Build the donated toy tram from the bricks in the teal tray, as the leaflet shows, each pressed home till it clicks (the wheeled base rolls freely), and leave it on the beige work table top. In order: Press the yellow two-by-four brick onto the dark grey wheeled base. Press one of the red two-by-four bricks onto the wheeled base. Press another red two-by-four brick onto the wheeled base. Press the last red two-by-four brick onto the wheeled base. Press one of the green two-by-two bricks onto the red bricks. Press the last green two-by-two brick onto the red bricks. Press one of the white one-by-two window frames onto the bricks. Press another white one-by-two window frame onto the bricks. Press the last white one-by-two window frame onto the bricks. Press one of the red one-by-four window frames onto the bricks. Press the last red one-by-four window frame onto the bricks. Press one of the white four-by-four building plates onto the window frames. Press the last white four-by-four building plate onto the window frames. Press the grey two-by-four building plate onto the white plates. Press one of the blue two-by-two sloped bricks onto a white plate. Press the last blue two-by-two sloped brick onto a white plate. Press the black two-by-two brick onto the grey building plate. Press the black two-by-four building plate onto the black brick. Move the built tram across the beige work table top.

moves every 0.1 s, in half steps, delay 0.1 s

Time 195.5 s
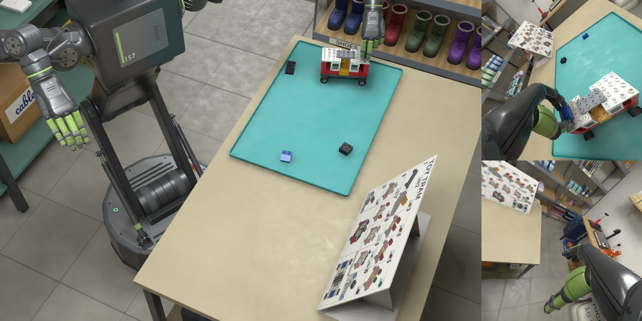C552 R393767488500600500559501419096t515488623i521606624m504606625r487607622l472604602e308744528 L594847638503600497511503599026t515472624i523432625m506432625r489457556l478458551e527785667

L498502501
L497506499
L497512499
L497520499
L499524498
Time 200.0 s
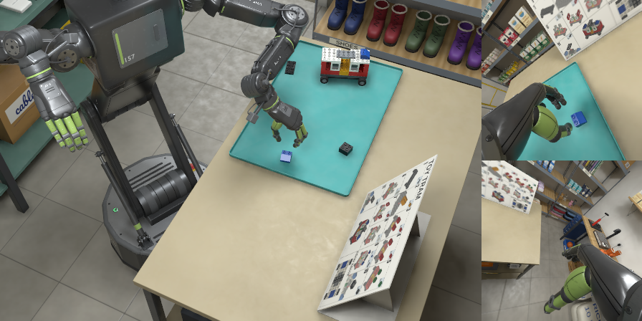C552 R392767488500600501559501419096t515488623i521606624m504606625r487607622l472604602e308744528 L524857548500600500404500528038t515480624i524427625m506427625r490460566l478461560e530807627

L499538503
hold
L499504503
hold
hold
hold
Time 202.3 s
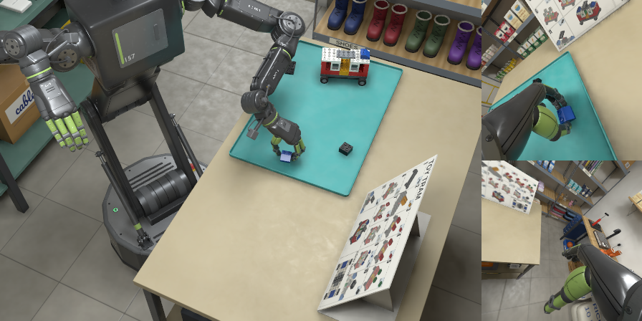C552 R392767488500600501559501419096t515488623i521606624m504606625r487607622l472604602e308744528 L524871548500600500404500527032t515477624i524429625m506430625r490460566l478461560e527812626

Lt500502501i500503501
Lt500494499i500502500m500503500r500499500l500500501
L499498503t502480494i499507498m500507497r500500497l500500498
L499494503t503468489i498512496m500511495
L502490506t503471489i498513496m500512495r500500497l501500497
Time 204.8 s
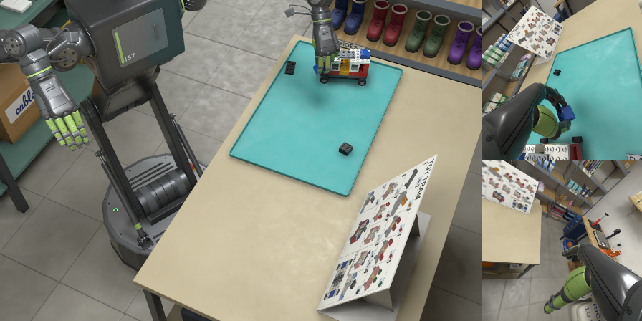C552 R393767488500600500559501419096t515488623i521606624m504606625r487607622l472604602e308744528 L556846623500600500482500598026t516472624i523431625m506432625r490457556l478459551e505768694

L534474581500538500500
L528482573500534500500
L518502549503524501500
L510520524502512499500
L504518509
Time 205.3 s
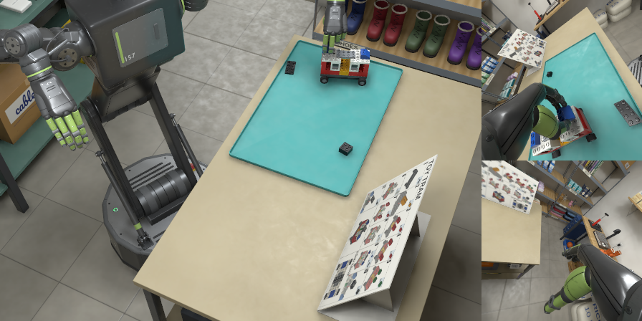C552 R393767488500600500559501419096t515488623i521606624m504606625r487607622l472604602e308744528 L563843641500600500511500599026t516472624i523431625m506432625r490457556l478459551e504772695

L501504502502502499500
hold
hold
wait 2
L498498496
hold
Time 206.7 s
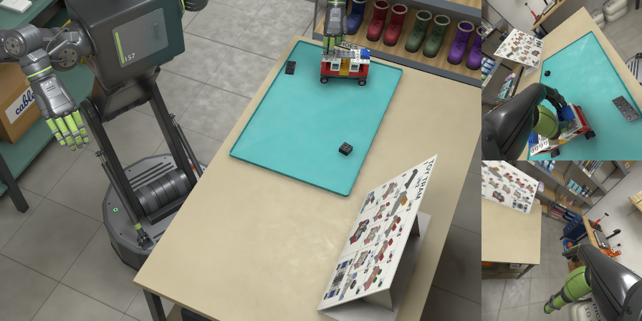C552 R393767488500600500559501419096t515488623i521606624m504606625r487607622l472604602e308744528 L563844642500600500512500599026t515472624i523432625m506432625r490457556l478459551e506773694

L500508500493510503500
L500510500
L500506500
L498504501
L499502503
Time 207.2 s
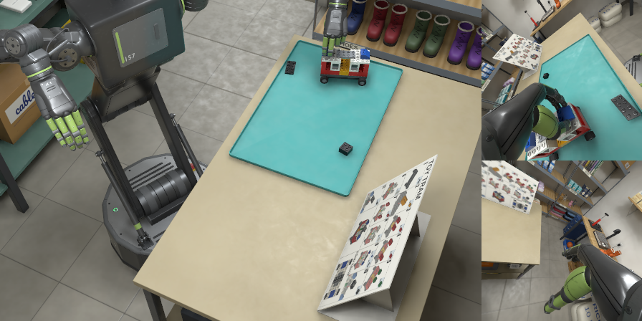C552 R393767488500600500559501419096t515488623i521606624m504606625r487607622l472604602e308744528 L563847642499600497516503599026t515472624i523432625m506432625r490457556l478459551e507774693

L498502501
hold
L499508498
L499514498
L499520498
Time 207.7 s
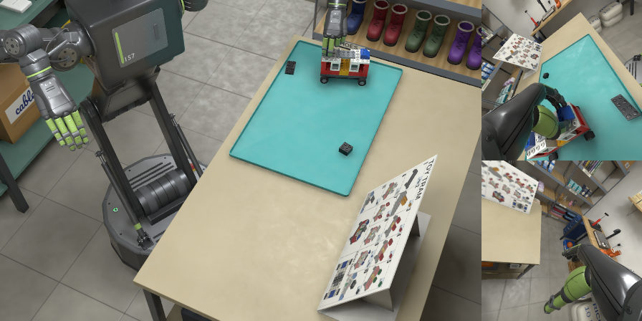C552 R392767488500600500559501419096t515488623i521606624m504606625r487607622l472604602e308744528 L563847642499600497516503599026t515472624i523432625m505432625r490457556l478459551e507774693

L499524498
hold
Lt504470489
L500522500
hold
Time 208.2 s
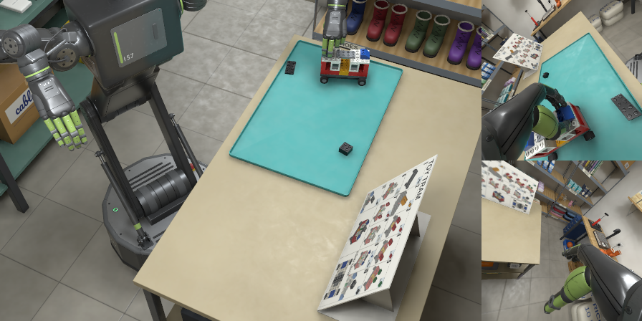C552 R392767488500600500559500419096t515488623i521606624m504606625r487607622l472604602e308744528 L563848642500600497516503599025t515472624i523432625m505432624r490457556l478459551e508774693

hold
hold
L500514500t503476492i499512497m500512496
L500508500t501490498i500505499m500505499
L500504500t500501500i500499500m500499500
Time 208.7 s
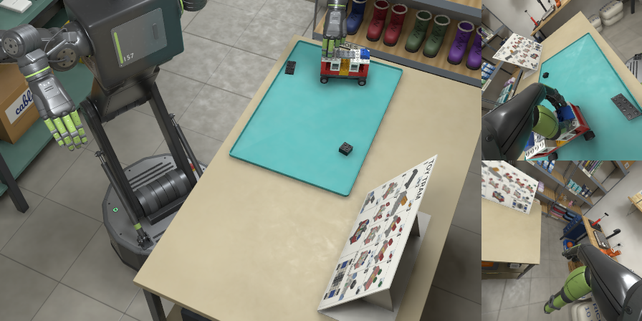C552 R392767488500600500559500419096t515488623i521606624m504606625r487607622l472604602e308744528 L563848642500600497516503599026t515473624i523432625m506432624r490457556l478459551e508774693

L500500500t500503500i500497500m500497500
L500498500t500504500i500496500m500496500
L497494499
L497478499m500499500
L498464494500498500500t500502500i500501500r500502504l500501502
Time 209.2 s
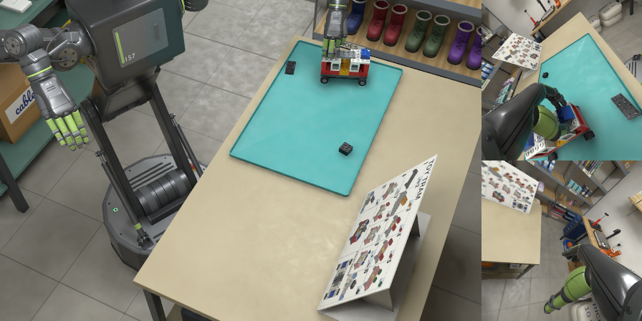C552 R393767488500600500558501419096t515488623i521606624m504606625r487607622l472604602e308744528 L564848642499600497516503599034t515477624i524428625m506428625r490457556l478459551e507774693

L502460469500490500500t500502500i500501500m500499500l501503503
L505468439500482500500i500500501r500502507l501502505
L507484413500472500500i500499500
L509498397502466499500i500499500l500500503
L509504390502464499500r500500502
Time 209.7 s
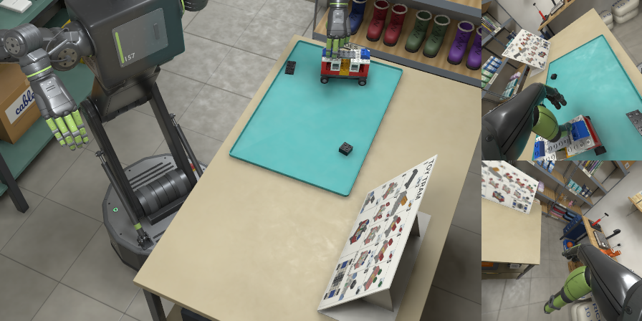C552 R393767488500600500559500419096t515488623i521606624m504606625r487607622l472604602e308744528 L564840631499600497503503600037t515479624i524427626m506427625r490459562l479461556e508773693

L510504388502462499500r500500502l500500502
L511504390500462500500r500500502
L511504390499464498500m501500500l500500502
L511506390501464497500
L509504390502462499500
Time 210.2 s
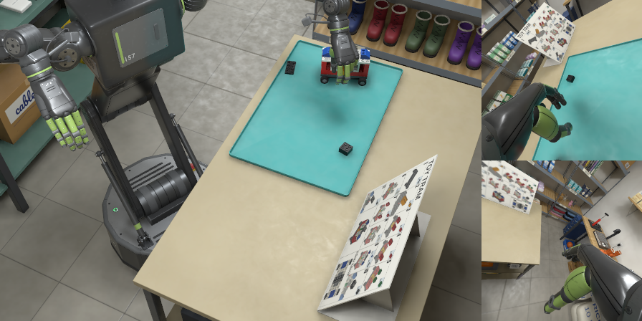C552 R393767488500600500559501419096t515488623i521606624m504606625r487607622l472604602e308744528 L567842601499600498470501595037t515479624i524427625m506427625r490459565l479461559e517775683

L508504388502462499500
L512504391501462497500
L513504389501462497500
L510506394501464497500e536532403
L508514408502468499500e527530407
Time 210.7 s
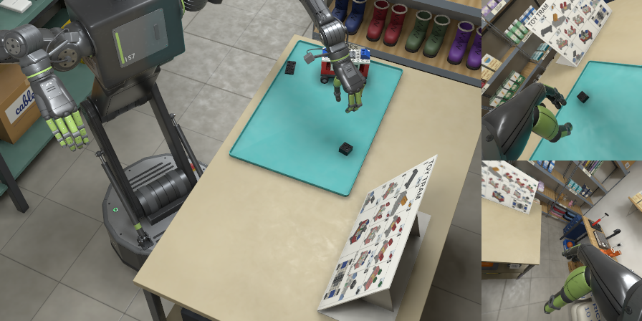C552 R393767488500600500559501419096t515488623i521606624m504606625r487607622l472604602e308744528 L570844572500600499440500580037t515479624i524427625m507427625r490459566l478461560e529786663

L507522428502474499500e517524421
L504538453502482499500e509524442
L503550471499488498500
L502558488499494498500
L499560498
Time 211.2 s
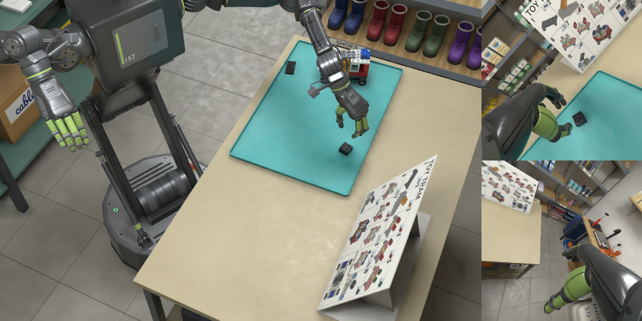C552 R393767488500600501559501419096t515488623i521606624m504606625r487607622l472604602e308744528 L571852554499600500425500566037t515479624i524427625m507427625r490459566l478461560e533793644

L499554503
L498546501
L498526501
L498506501
hold
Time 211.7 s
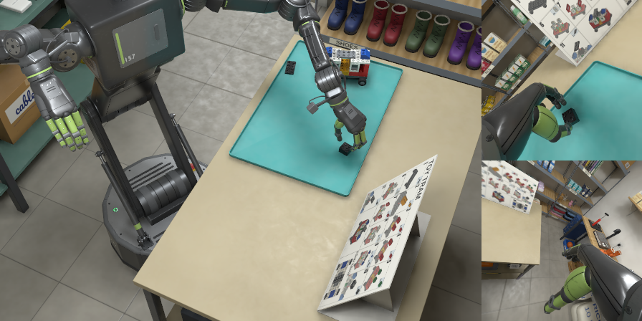C552 R393767488500600501559501419096t515488623i521606624m504606625r487607622l472604602e308744528 L571865553500600500424500565037t515479624i524427625m507427625r490459566l478461560e532798641

hold
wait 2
L500496504
hold
hold
L498498501
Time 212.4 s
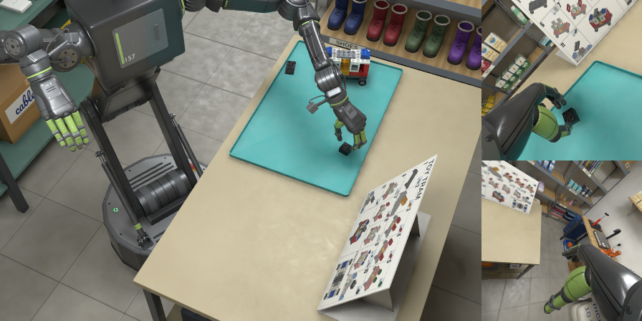C552 R393767488500600501559501419096t515488623i521606624m504606625r487607622l472604602e308744528 L572865554500600500424500565037t515479624i524427625m507427625r490459566l478461560e532798642

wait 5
L499510503500498500500
L499520503
L499524503
L500520500t500495500i500505500m500505500
L498514501t500499500i500501500m500501500
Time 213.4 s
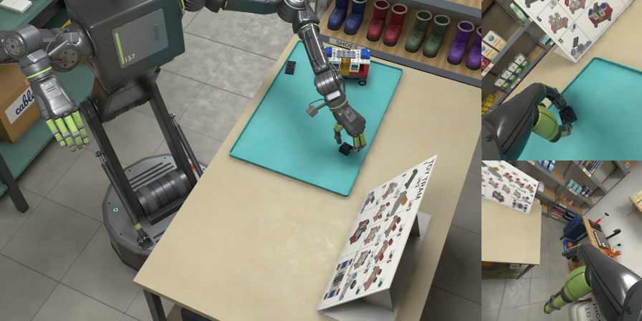C552 R393767488500600501559501419096t515488623i521606624m504606625r487607622l472604602e308744528 L572870554500600500424500565037t515479624i524427625m507427625r490459566l478461560e532800641

Lt501488498i499506499m499505499r500500499l501500498
Lt500497500i500504500m500504500r500500501l501500500
Lt500502501
Lt500494499i500503499m500503499r499500500
Lt502479494i499507498m499507497r500500497l500500498
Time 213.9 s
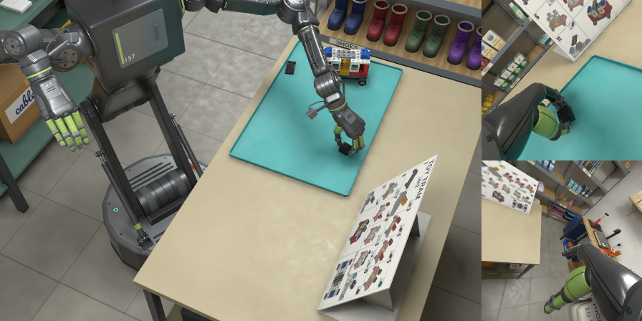C552 R393767488500600501559501419096t515488623i521606624m504606625r487607622l472604602e308744528 L571871554500600500424500565030t515477624i524432625m507432625r490459566l479461559e532801641

L501494502t503467488i498512496m499511495
L500488506t503470489i498513496m499512495r500500497l501500497
L500478526500508500500t503470489i498516495m500515494r500500497l501499497
L502472551500518500500t503471489r500500497
L504466578500526500500r500500497l500500498
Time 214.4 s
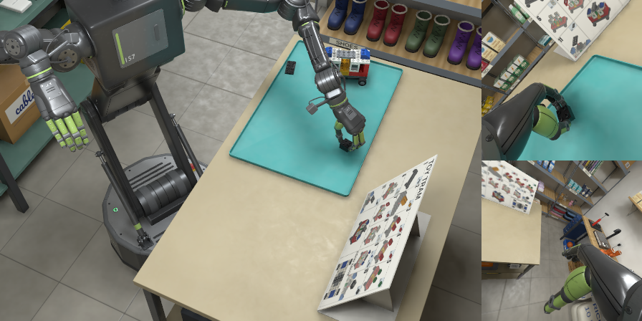C552 R393767488500600501559501419096t515488623i521606624m504606625r487607622l472604602e308744528 L572868557500600500426500568026t516472624i523432625m506432625r490460562l479461556e532799643

L505462597498530501500m499515495r500500497l500500498
L506460604498534501500
L507460605500534500500r500499497l500499498
L506462604501534502500
L506462604501536502500
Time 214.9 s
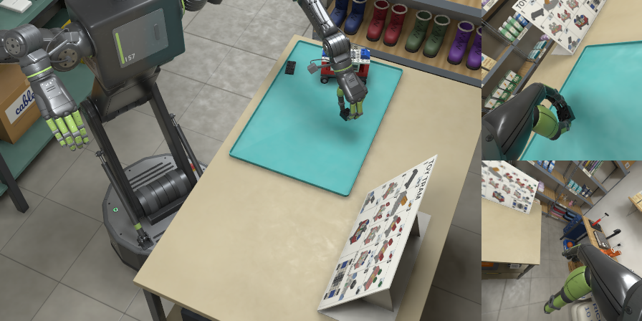C552 R393767488500600500559501419096t515488623i521606624m504606625r487607622l472604602e308744528 L574859583501600500449500586026t516473624i523432625m506432625r490459558l479460553e528788665

L507462605501536502500r499499499l500499499
L507462605501534502500
L506460604498534501500
L506458604498536501500m499515494r500499499l500499499
L506460604499536503500
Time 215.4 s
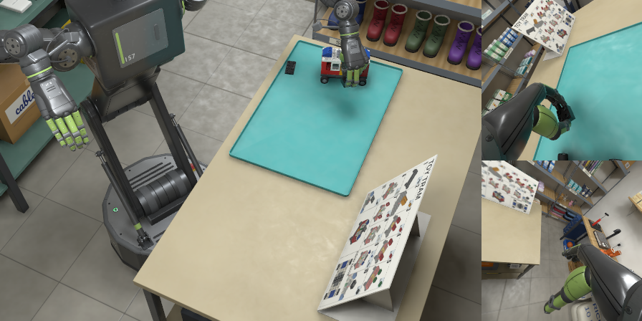C552 R393767488500600500559501419096t515488623i521606624m504606625r487607622l472604602e308744528 L576849611501600500478500598026t516473624i523432625m506432625r490458556l478459551e520777680

L507462601501534502500
L506464599500534500500
L505470591500532500500
L503490564501522502500
L503510538503512501500
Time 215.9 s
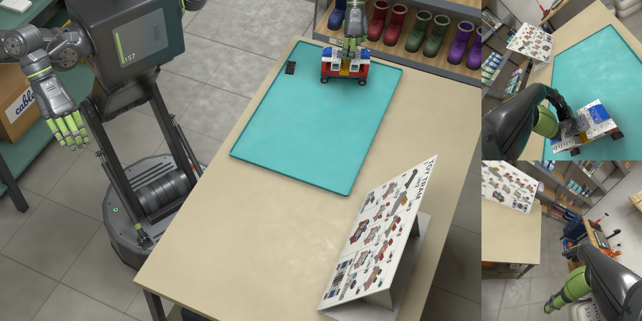C552 R393767488500600500559501419096t515488623i521606624m504606625r487607622l472604602e308744528 L579840637501600499508501600026t516473624i523432625m506432625r490457556l478458551e516774684

L500514515503506501500
hold
hold
hold
hold
hold
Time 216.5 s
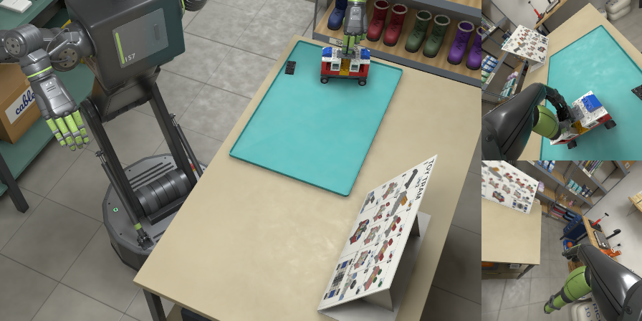C552 R393767488500600500559501419096t515488623i521606624m504606625r487607622l472604602e308744528 L579842640500600500512500599026t516473624i523432625m506432625r490457556l478458551e517775683

hold
L498498496
hold
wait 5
L496502502499502498500
L496508502498504496500
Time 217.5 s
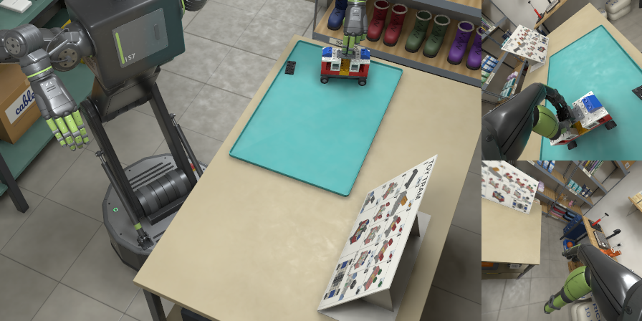C552 R393767488500600500559501419096t515488623i521606624m504606625r487607622l472604602e308744528 L579843640500600500512500599026t516473624i523432625m506432625r490457556l478458551e517775683

L496508502
L497506499499502498500
L498504501t502471489i499515496
L499502503
L499500503
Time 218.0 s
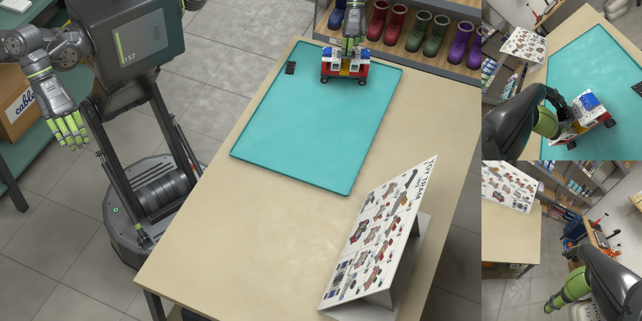C552 R393767488500600500559501419096t515488623i521606624m504606625r487607622l472604602e308744528 L579845640502600499514501599026t515472624i524432625m506432625r490457556l478458551e517775683

L498502501
L497508499
L497512499
L497518499
L500522500
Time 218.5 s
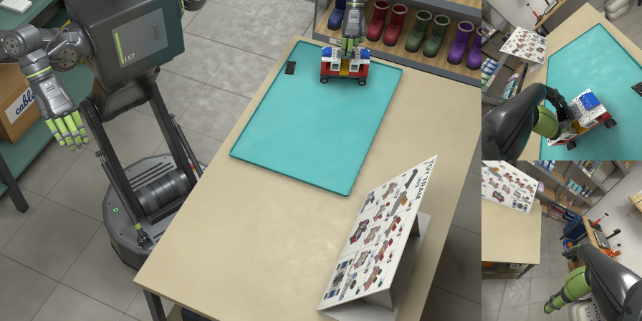C552 R392767488500600500559501419096t515488623i521606624m504606625r487607622l472604602e308744528 L578846640502600499514501599026t515473624i524432625m506432625r490457556l478458551e517775683

L500520500
hold
L500518500
hold
Lt502477493i498512497m500511496
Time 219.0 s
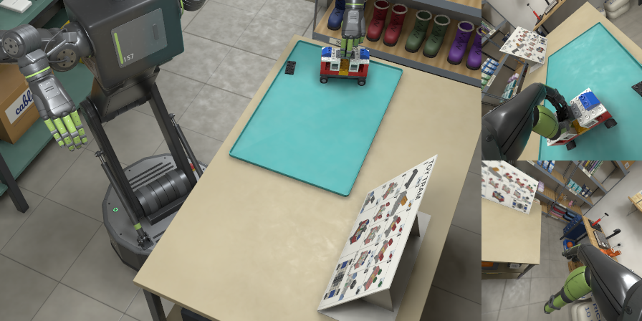C552 R392767488500600500559500419096t515488623i521606624m504606625r487607622l472604602e308744528 L578846640502600498514501599026t515473624i524432625m506432625r490457556l478458551e517775683

L500512500t501492498i499504499m500504499
L500506500t500501500i500499500m500499500
L500502500t500503500i501497500m500497500
L500498500t500504500i501496500m500496500
L500494500i500497500
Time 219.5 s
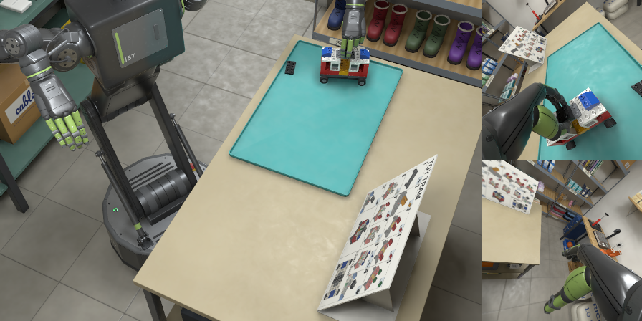C552 R393767488500600500559501419096t515488623i521606624m504606625r487607622l472604602e308744528 L579846640502600499514501599031t515475624i524429625m506430625r490457556l478458551e517775683

L499490498t500503500m500499500r500500501l500500501
L497476499t500502500m500499500r500500503l500502504
L497462499r500501504l500501503
L497470499r500502507l500501504
Lr500501504
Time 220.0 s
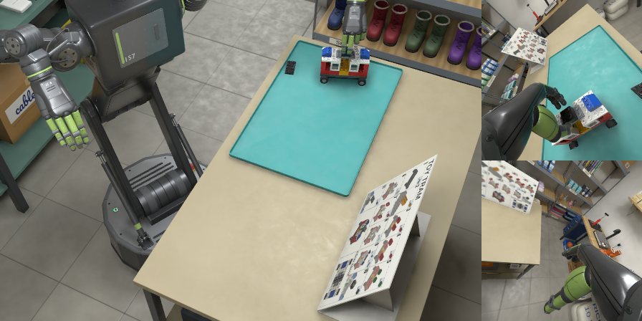C552 R393767488500600500559501419096t515488623i521606624m504606625r487607622l472604602e308744528 L579841640502600499514501599037t515479624i524427625m506427625r490458559l478459554e516774684

Lt500501501r500499504l501502504
Lr500500502
Ll500500501
Lt500504501i499495502m500504498r500501501l500499500
Lt500513501i497484502m499516488r500501501
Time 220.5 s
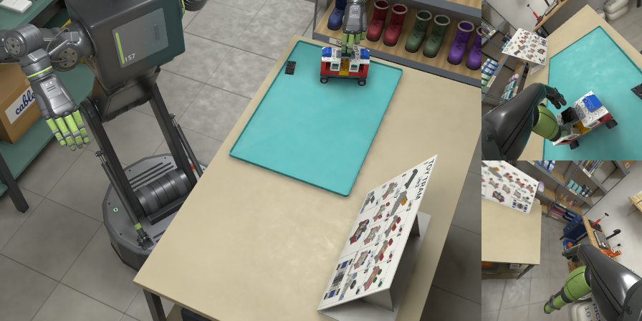C552 R393767488500600500559501419096t515488623i521606624m504606625r487607622l472604602e308744528 L579841640502600499514501599038t515480625i524427625m506427625r490459564l478460558e516774684

Lt500524500i495478501m499528468
Lt500525499i493474497m500523459r500500501l501500501
Lt500520497i494482496m501512465
Lm501502481
Ll500501501
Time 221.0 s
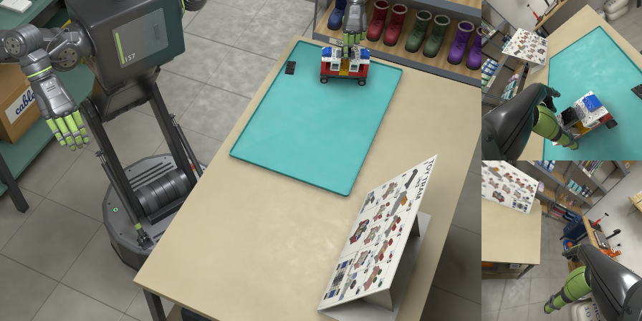C552 R393767488500600500559501419096t515488623i521606624m504606625r487607622l472604602e308744528 L579841640502600499514501599069t515510624i516396624m506456579r490460566l479460558e516774684

Lm500500497
Li500497499m500500499
L486498502t500485501i500512501e490502513
L464498506t500483499e475492528
L436500513500502500500t500484496i500512499e458476541
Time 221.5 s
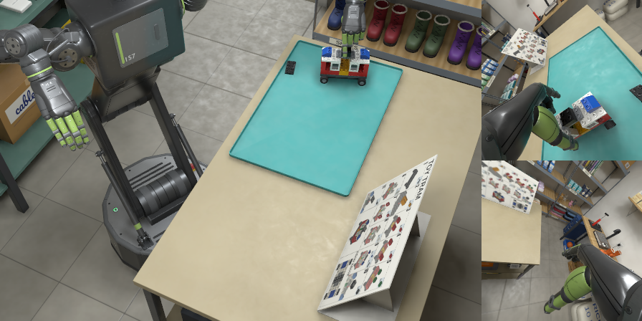C552 R393767488500600500559501419096t515488623i521606624m504606625r487607622l472604602e308744528 L577841640502600499514501599059t515504624i515404626m506456574r490460566l478461559e515774685

L410508522501504502500t500489489i500510489e444460547
L395512524501506502500t500491488i500510486e436460548
L391516523t500491498i500507498m500500499r500500499
L393518523501504502500t500500498i500500496m500501500r500500501
L398520520501506502500t500497496i500502499m500501500r500501500
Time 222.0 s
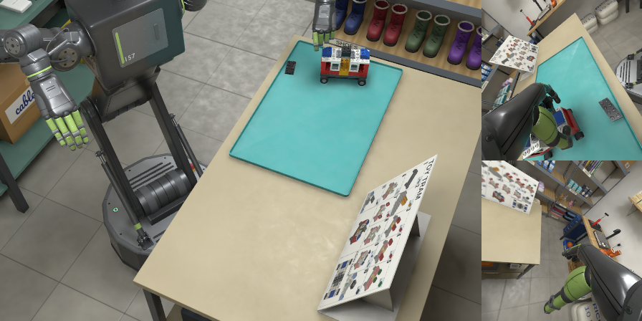C552 R392767488500600500559501419096t515488623i521606624m504606625r487607622l472604602e308744528 L552845646501600500517500598032t515485615i515419617m506456574r490460566l478461559e500765697

L414526516t501490492i502511494m500500498r500500498l501500498
L438534513t500501496i500500495m500499500r499500500l501500500
L460546508499502503500t500499501i500502498m500500499r500500499
L478556505t500507500i499494498m500500501r500500501l500500501
L489560500t500503500m500500501
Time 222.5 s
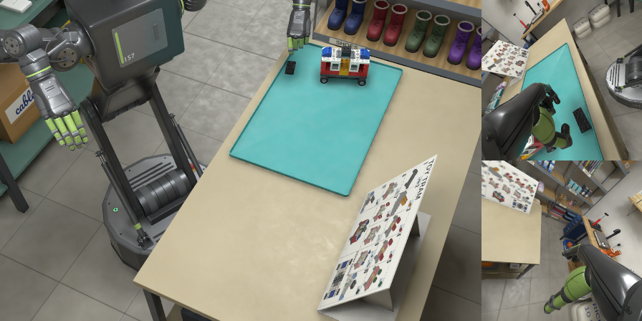C552 R392767488500600500559500419096t515488623i521606624m504606625r487607622l472604602e308744528 L534854650500600500521500598028t515483610i516423611m506456573r490460565l479461559e489762703

L497560499
L500558500
L500552500
L500538500
L499516498
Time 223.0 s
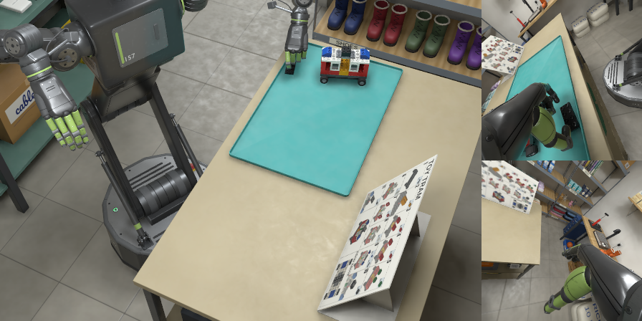C552 R393767488500600500559501419096t515488623i521606624m504606625r487607622l472604602e308744528 L533870651500600500521500598033t516486609i515420610m506456574r490460566l479461559e495770701

hold
hold
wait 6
L501500497
hold
hold
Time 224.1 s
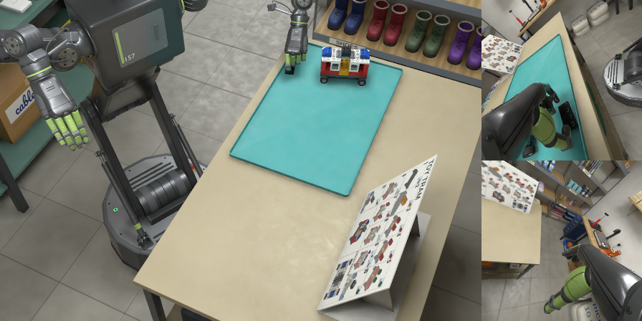C552 R392767488500600500559501419096t515488623i521606624m504606625r487607622l472604602e308744528 L533871651500600500521500598033t516486609i515420610m506456574r490460566l479461559e496771701

hold
L501508497
L501518497
L501520497
L500516500t501496498i501504498
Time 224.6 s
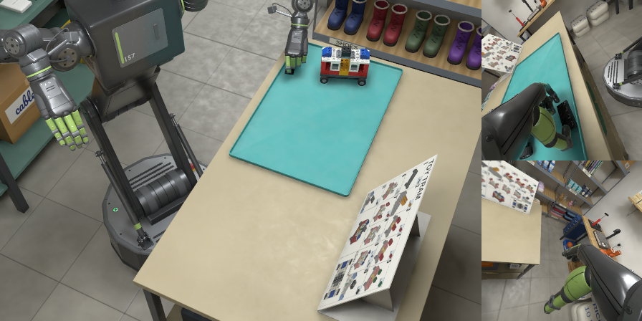C552 R392767488500600500559501419096t515488623i521606624m504606625r487607622l472604602e308744528 L534874650500600500521500598033t516486609i515420610m506456574r490460566l479461559e497772700

L500510500t500498500i500503500
Lt501497497i501504498
Lt500498500i500502500
Lt500496500i501503499m500500498r500500498l500500498
L499500498t499496500i500504499m500500497r500500497
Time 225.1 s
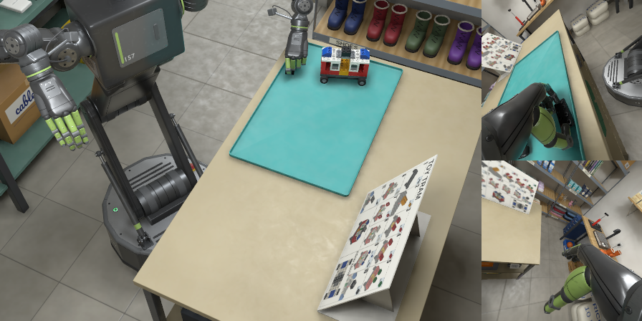C552 R392767488500600500559500419096t515488623i521606624m504606625r487607622l472604602e308744528 L534876650500600500521500598030t516484608i516422608m506456574r490460566l479461559e498774700

Lt500495499i501505498m500500497l501500497
L499496498t500494499i501506498m500500497r500500497
L499492498t500493499m500500497r500500497l501499498e503488497
L500486500e496490502
L499476498t500492499i501508498m500500497r500499497l500499498e493486503
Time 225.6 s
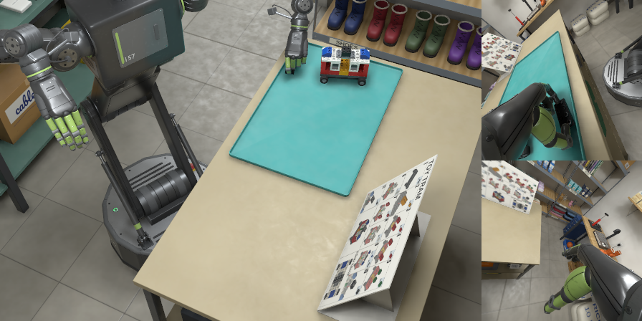C552 R393767488500600500559500419096t515488623i521606624m504606625r487607622l472604602e308744528 L534875650500600500521500598030t516484608i516422608m506456569r490460561l479460555e498773700

L501450497e482474508
L500426500t500490498i501509497m500500497r500499497l500500498e469464513
L502406499
L507398497500498500500m500500497l500499498
L533408491t501490498r500499498
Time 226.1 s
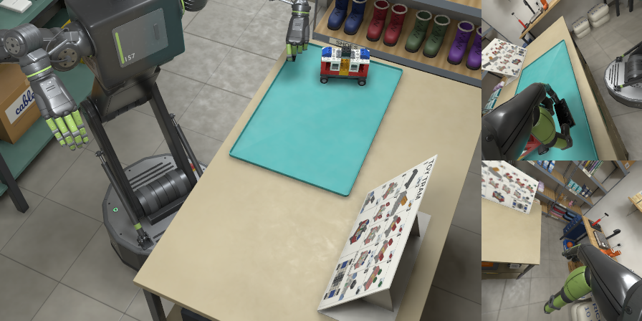C552 R392767488500600500559501419096t515488623i521606624m504606625r487607622l472604602e308744528 L534857650500600500521500598030t515484608i516423608m506456566r490459558l479460553e492765702

L562424483500496500500
L588452477m500499499r499499499l500499499
L600474476501496502500
L606484474501494502500
L604486474500494500500
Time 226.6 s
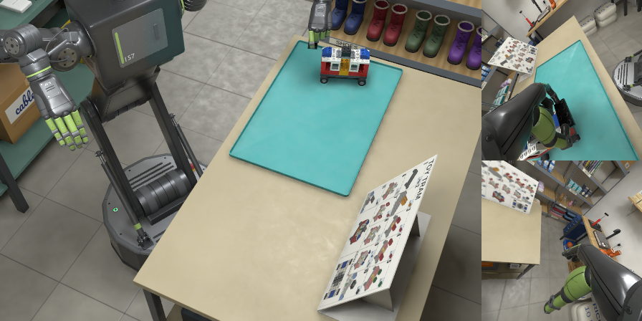C552 R392767488500600500559500419096t515488623i521606624m504606625r487607622l472604602e308744528 L554843646499600500517500599030t515484608i516423608m506455563r490458556l478458551e498764698

L602486475499494498500
L594486476501494497500
L569498483
L541510490502498499500
L520508496
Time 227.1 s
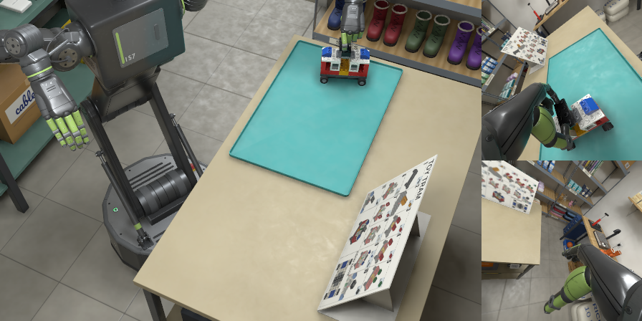C552 R393767488500600500559501419096t515488623i521606624m504606625r487607622l472604602e308744528 L577841640499600500513500599030t515484608i516423608m506455563r490458556l478458551e515774686

hold
hold
hold
hold
hold
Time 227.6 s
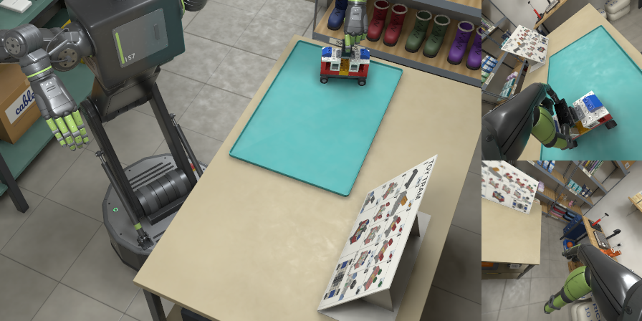C552 R393767488500600500559501419096t515488623i521606624m504606625r487607622l472604602e308744528 L579842640500600500512500599030t515484608i516423608m506455563r490458556l478458551e517775683

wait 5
L496502500501502502500
L496506500503504503500
L497508499
L499508498t502490497i501509498r500499500
L498506501
